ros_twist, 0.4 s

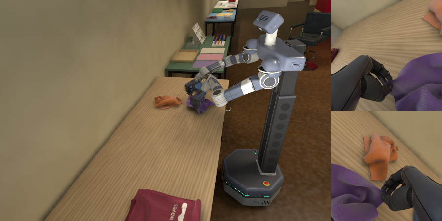R 548 -254 905, 2 0 -100, 99 -16 3, 0, tips 16 43 122, 21 58 125, 4 56 125, -12 52 122, -28 53 109. L 499 -47 903, 2 1 -100, -85 -53 -2, 2, tips 17 -41 122, 21 -57 125, 4 -58 124, -13 -53 122, -28 -55 109. Base. Camera 527 1409 1801, 13 -83 -54, -99 -10 -9

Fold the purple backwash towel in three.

right_twist: {linear: {x: -0.004, y: 0.000, z: 0.119}, angular: {x: 0.00, y: -0.08, z: 0.11}}
right_gripper: {position: 0.000}
right_thumb: {thumb_x: 0.000, thumb_y: 0.000, thumb_z: 0.000}
right_index: {index_x: 0.000, index_y: 0.000, index_z: 0.000}
right_middle: {middle_x: 0.000, middle_y: 0.000, middle_z: 0.000}
right_ring: {ring_x: 0.000, ring_y: -0.002, ring_z: 0.000}
right_little: {little_x: 0.000, little_y: 0.000, little_z: 0.000}
left_twist: {linear: {x: 0.019, y: 0.025, z: 0.120}, angular: {x: 0.04, y: -0.07, z: -0.29}}
left_gripper: {position: 0.000}
left_thumb: {thumb_x: 0.000, thumb_y: 0.000, thumb_z: 0.000}
left_index: {index_x: 0.000, index_y: 0.000, index_z: 0.000}
left_middle: {middle_x: 0.000, middle_y: 0.000, middle_z: 0.000}
left_ring: {ring_x: 0.000, ring_y: 0.000, ring_z: 0.000}
left_little: {little_x: 0.000, little_y: 0.000, little_z: 0.000}
cmd_vel: {linear: {x: 0.000, y: 0.000}, angular: {z: 0.000}}
